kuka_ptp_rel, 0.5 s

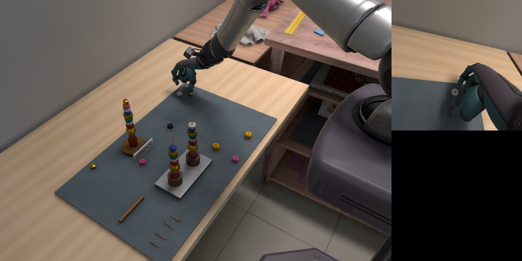R joints 20 79 -6 65 -82 -24 93, 694 -166 803, 9 33 -94, 97 -26 0, 17, tips 17 24 107, 17 70 108, 6 43 74, -10 41 66, -22 39 59. Torso joints 801. Base. Camera 60 566 1512, 45 -58 -68, -79 -61 -1

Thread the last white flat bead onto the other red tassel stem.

PTP_REL {A1 0.52, A2 1.60, A3 0.08, A4 -2.44, A5 -2.92, A6 -1.23, A7 1.37}
